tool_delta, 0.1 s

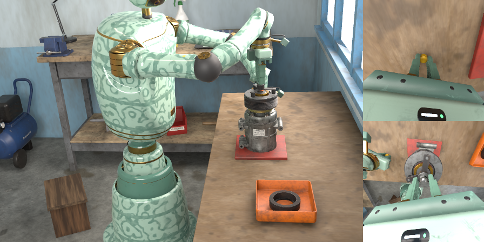R 247 520 1522, 0 100 0, 15 0 -99, 26. L 280 783 1737, 0 100 -1, -55 0 -84, 18. Base. Camera 797, -3 40 92, 100 7 0

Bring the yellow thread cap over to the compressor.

R500501501501500446496 L500500500500500500491 B500500500
